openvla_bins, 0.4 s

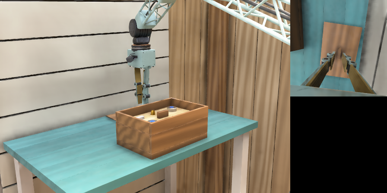R -12 14 1600, 3 97 23, -60 -17 78, 30. Base. Camera 484, -2 -97 -24

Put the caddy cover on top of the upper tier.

128 129 129 127 130 128 44 128 128 128
